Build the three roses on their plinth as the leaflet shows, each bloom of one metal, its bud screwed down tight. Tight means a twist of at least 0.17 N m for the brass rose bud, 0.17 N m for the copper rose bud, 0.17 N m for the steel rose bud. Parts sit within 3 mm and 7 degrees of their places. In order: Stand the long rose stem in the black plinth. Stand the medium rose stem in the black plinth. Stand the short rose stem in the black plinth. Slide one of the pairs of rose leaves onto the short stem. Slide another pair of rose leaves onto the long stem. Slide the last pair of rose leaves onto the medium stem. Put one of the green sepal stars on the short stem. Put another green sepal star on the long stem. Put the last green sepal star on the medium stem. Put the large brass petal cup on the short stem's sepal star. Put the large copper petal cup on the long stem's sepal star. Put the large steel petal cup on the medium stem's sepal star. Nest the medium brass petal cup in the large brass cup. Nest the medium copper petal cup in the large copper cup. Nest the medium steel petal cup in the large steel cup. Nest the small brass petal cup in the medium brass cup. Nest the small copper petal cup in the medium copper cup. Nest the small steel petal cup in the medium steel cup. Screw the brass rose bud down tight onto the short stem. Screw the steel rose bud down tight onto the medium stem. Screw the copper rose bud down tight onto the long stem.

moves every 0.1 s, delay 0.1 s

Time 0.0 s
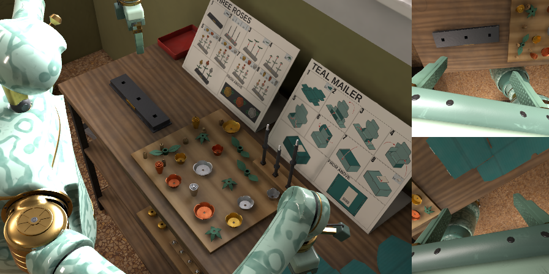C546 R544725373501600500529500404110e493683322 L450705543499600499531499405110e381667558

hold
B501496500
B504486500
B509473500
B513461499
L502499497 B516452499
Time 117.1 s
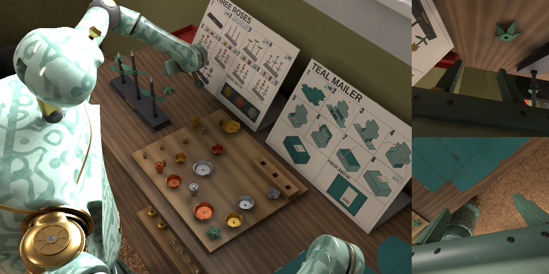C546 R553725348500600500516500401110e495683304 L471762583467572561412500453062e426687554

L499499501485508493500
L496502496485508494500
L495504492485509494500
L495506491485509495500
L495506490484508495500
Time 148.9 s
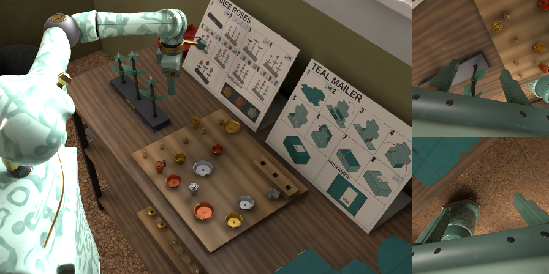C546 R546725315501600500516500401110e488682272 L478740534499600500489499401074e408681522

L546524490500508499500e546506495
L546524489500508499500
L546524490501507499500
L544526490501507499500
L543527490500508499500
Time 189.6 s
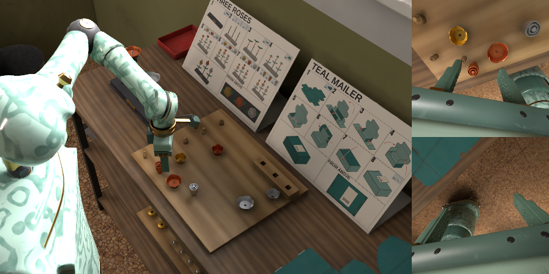C546 R546725315501600500516500401110e488682271 L473761474499600501497501400063e423685521

L505508486499507499500
L502502495
hold
hold
hold
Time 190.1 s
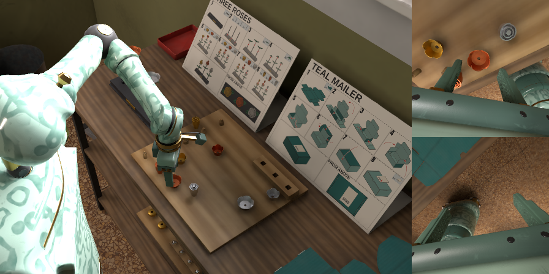C546 R546725315501600500516500401110e488682271 L476765467500600500487500401063e431687519

L501510501500499500500
L502520503
L501520503
L500514501500500500500
L500507500
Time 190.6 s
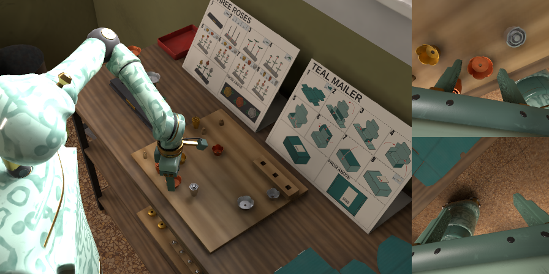C546 R546725315500600500516500401110e488682271 L476773468500600500487500401063e432689518

hold
hold
L499499500500500500460
L499500500500500500460
L500500500500500500460
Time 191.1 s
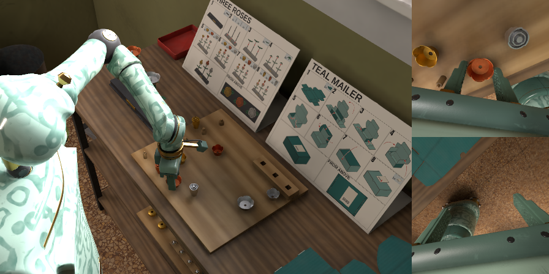C546 R546725315501600500516500401110e488682271 L476774468500600500487500401043e432690518

L500500500500500500490
L500498500500499500490
L499486501500499500490
L499472504500498500500
L496461513500496500500
L493457523500494500500
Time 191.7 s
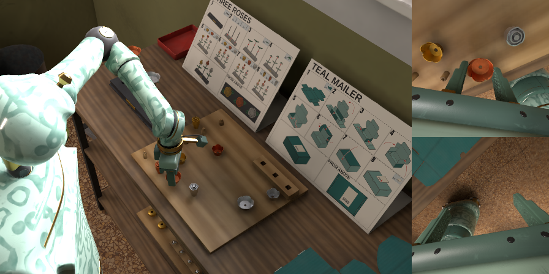C546 R546725315500600500516500401110e488682271 L476768469500600500489500401043e430688519

L490458532500494501500
L489462538500494501500
L488465542501493501500
L487467543501493501500
L486469544500494501500
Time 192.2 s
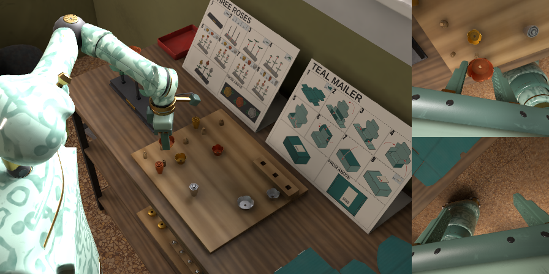C546 R546725315500600500516500401110e488682271 L472747486500600500501500400043e410681522

L485470545500494500500
L485472546500494500500
L485473546501494501500e478504497
L484475547501493501500e483504497
L484476548500493501500e486504497
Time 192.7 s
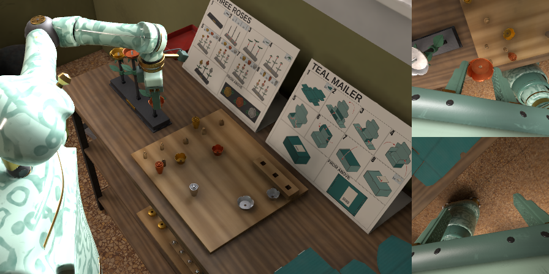C546 R546725315501600500516500401110e488682271 L464731510500600500512500401043e393682520

L483477549500494500500
L482479549501494500500
L482481549501494501500
L482484550501494501500
L481488550501493500500
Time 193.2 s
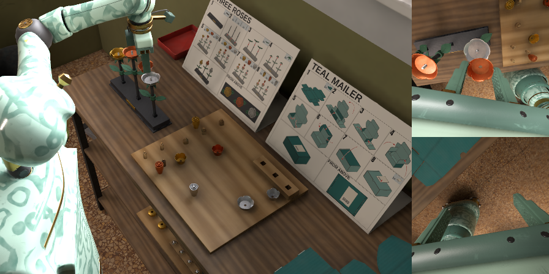C546 R546725315501600500516500401110e488682271 L455719536500600499523499403043e388682519

L481491549501493500500e506501502
L483496541501494500500e507502503
L488500530501494501500
L493501516
hold
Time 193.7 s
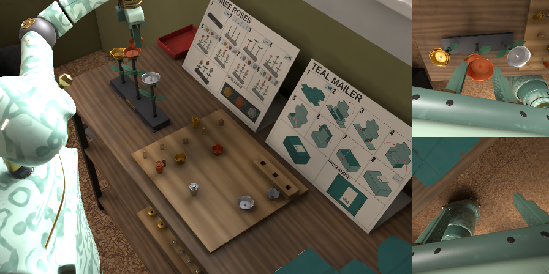C546 R546725315501600500516500401110e488682271 L447716559500600499534499406043e390682519

L499500501
hold
hold
hold
L496503497
L492506494501499500500
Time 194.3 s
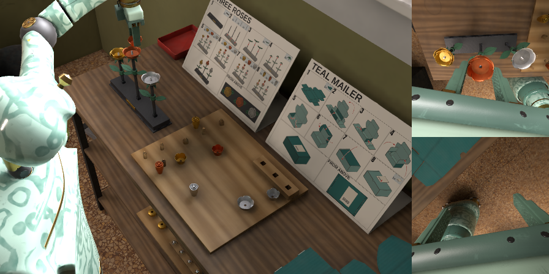C546 R546725315501600500516500401110e488682271 L446716560499600500535500406043e391682519

L491507494
L493507496
L496506498
L499505499
L499505500
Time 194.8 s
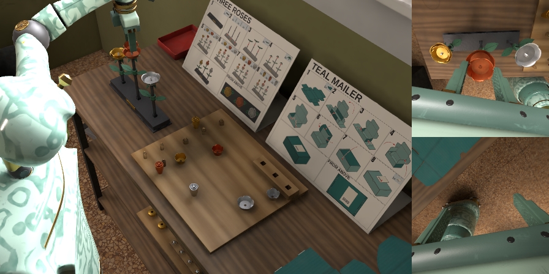C546 R546725315501600500516500401110e488682271 L443720558499600501536501407043e386683518

L499506500
L500508500
L500509500
L500506500
hold
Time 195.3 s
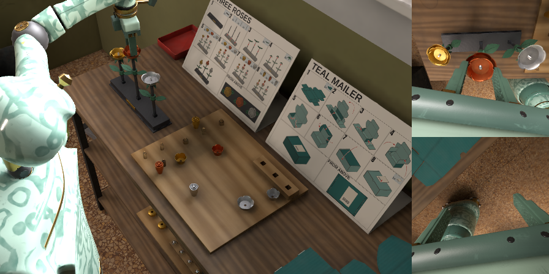C546 R546725315501600500516500401110e488682271 L443724558499600501536501407043e385684518

hold
L499499500500500500520
hold
hold
L500500499
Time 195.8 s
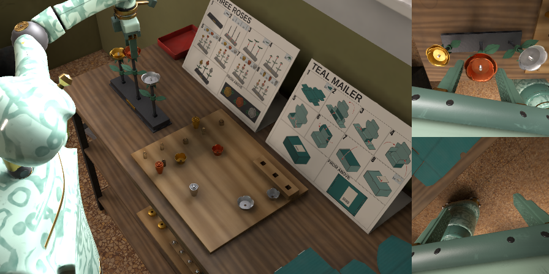C546 R546725315501600500516500401110e488682271 L443724558499600501536501407063e385684518

L500499499
L501492499500502500500
L503484496500504500500e503501502
L512483484500506500500
L521486472500509500500
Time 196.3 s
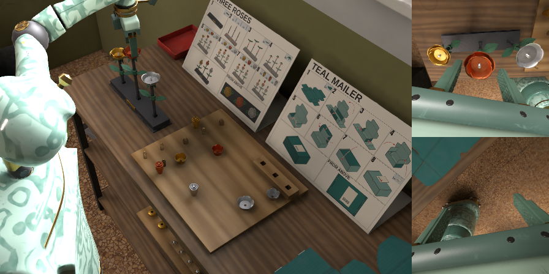C546 R546725315501600500516500401110e488682271 L444721557499600501533501406063e386684518

L528492463500510500500
L532498458500511500500
L533503456499511500500
L534507456499511500500
L534511456499510499500
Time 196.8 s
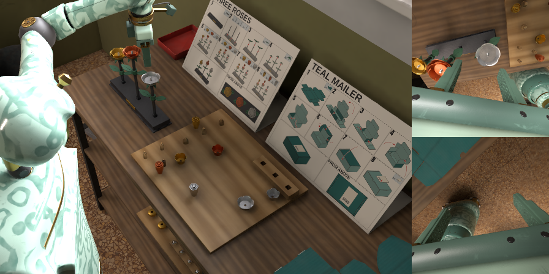C546 R546725315501600500516500401110e488682271 L458718538500600502515502401063e391681520

L533513456499510499500
L532515458499511500500
L533517457499511500500
L533519457499511499500
L532520458500511499500e536496500
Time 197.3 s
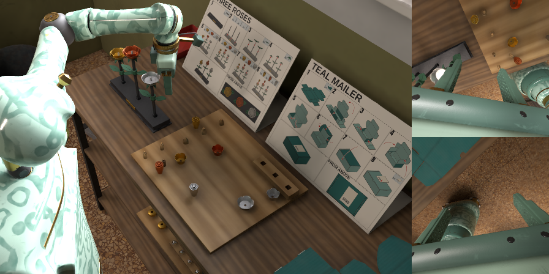C546 R546725315501600500516500401110e488682271 L476725515500600501496501400063e405680522

L532521459500511499500e537495499
L531521459500510499500
L531522460499510500500
L531523459499511500500
L531524459499511499500
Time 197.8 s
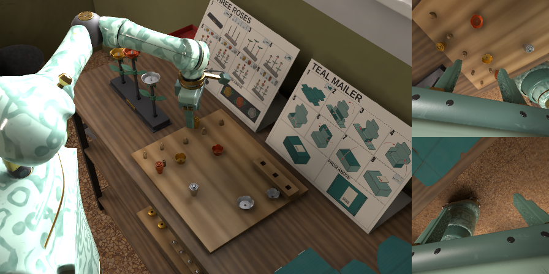C546 R546725315501600500516500401110e488682271 L493737493500600501476501403063e427679520

L531524460500511499500
L530525461500511499500
L531526460500511499500
L530526461499510499500
L530526460499510499500
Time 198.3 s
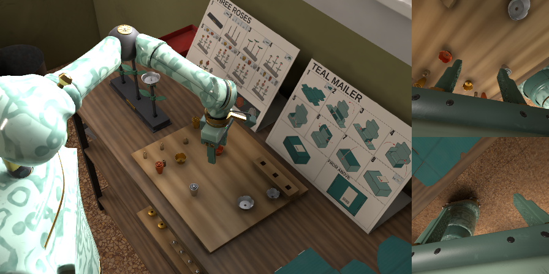C546 R546725315501600500516500401110e488682271 L509750471499600501457500410063e450684511

L530526460500511499500
L529525463500511499500
L524521468500511499500
L518515477500510499500
L510508488500506499500
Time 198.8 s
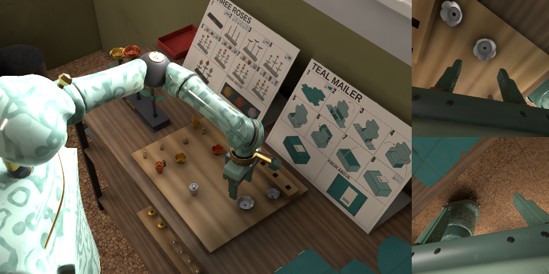C546 R546725315501600500516500401110e488682271 L524763452499600500440499420063e469693494

hold
L500500500
hold
hold
L501510501
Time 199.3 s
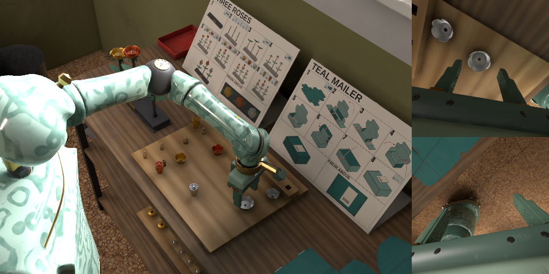C546 R546725315501600500516500401110e488682271 L527766448500600500436500423063e471694491

L501520502
L500520501500500499500
L500514500
L499507500
L499502500
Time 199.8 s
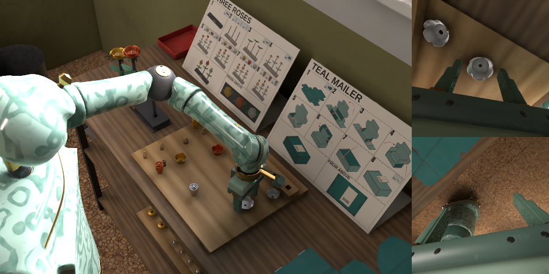C546 R546725315500600500516500401110e488682271 L527773449500600500436500423063e471699490

hold
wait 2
L500499500500500500460
L500499500500500500460
L500499500500500500460
L499499500500500500490
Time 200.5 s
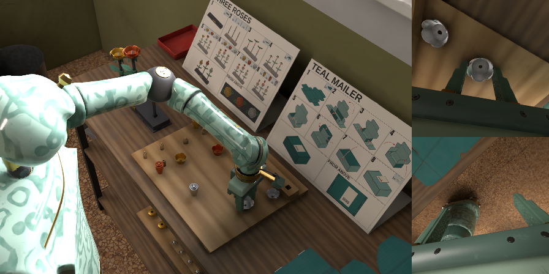C546 R546725315501600500516500401110e488682271 L527774449500600500436500423043e471699490

L499497500500500500490
L499487501500498500490
L497476504500495500500e498483508
L490468513500492500500e490477518
L482464524500489500500
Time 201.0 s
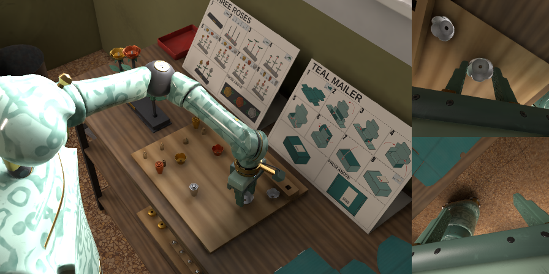C546 R546725315500600500516500401110e488682271 L526767450501600500440501420043e470696491

L476466531499488501500
L473469535499488501500
L472472538500488501500
L471474539500487501500
L471475540500487501500
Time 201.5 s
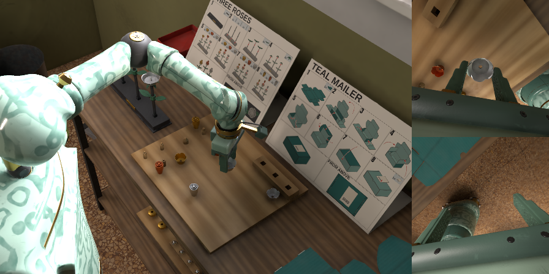C546 R546725315500600500516500401110e488682271 L513750468501600500459500409043e456684507

L471476540500488501500
L470478540500488501500
L470479541500488501500
L470480541500487501500
L469480541500487501500
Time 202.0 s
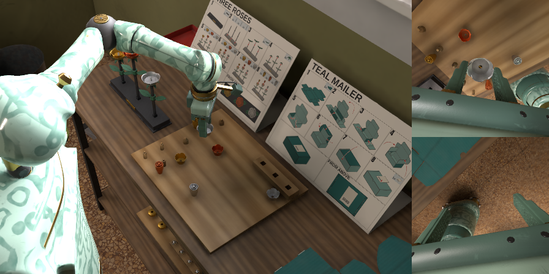C546 R546725315500600500516500401110e488682271 L498738489501600500481500402043e434679518

L469482542500488501500
L469483542500488501500
L469484542501488501500
L468485543501487500500
L468487543500487500500
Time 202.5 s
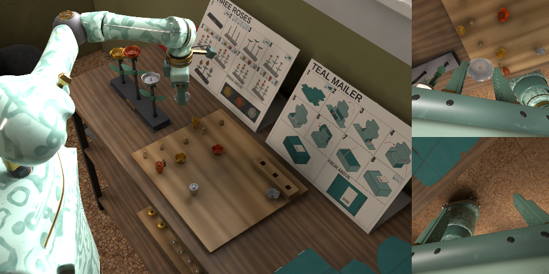C546 R546725315500600500516500401110e488682271 L482729511501600500504500400043e412679522

L468490543500488501500
L468492543500488501500
L469495542500488501500
L474498535501487500500
L481501525501488500500
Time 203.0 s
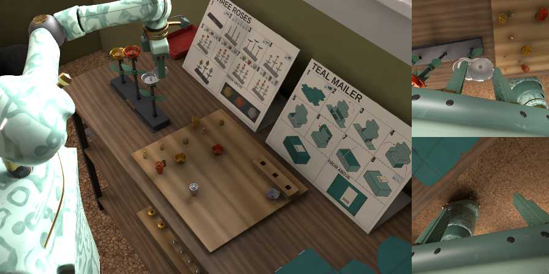C546 R546725315501600500516500401110e488682271 L466724534501600499527499404043e396681521

L490501514
L497500504500498501500
hold
hold
hold
L495503497501499500500e495505499
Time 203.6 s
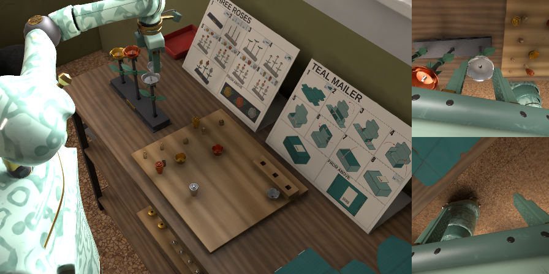C546 R546725315500600500516500401110e488682271 L462725539500600500535500406043e393681520

L491506494e489506498
L491507494e490504498
L493506496500499500500e493501499
L496506498e496501500
L499505499e499501501
